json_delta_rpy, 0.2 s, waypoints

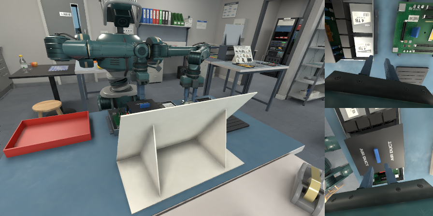R 396 2 135, 0 0 -100, 100 -1 0, 31. L 457 250 107, 0 -1 -100, 20 98 -1, 33. Base. Camera 1068 -214 419, -80 40 -44, 43 90 5

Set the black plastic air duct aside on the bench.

{"right": {"position": {"x": 2.4, "y": 19.4, "z": -18.3}, "rotation": {"roll": 0.3, "pitch": -0.2, "yaw": 0.0}}, "left": {"position": {"x": -1.8, "y": 25.9, "z": -19.8}, "rotation": {"roll": 0.3, "pitch": -0.1, "yaw": -0.9}}, "base": {"forward": -0.1, "left": 0.2, "turn_left": 0.0}}
